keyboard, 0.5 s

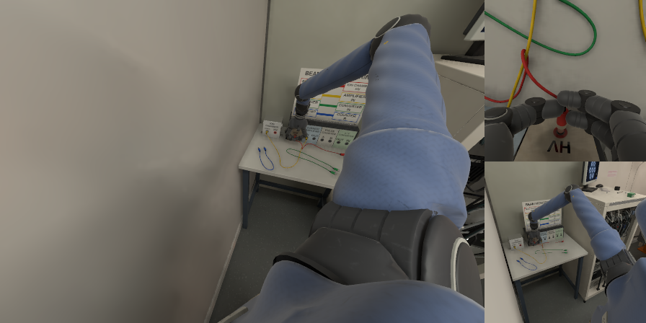R 361 617 961, 4 99 14, -96 1 28, 0, tips 0 -13 159, 15 -1 158, -15 12 162. Base. Head -39 40. Camera 661, 0 65 76, 100 0 0

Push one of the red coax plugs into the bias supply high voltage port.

> d4 w10
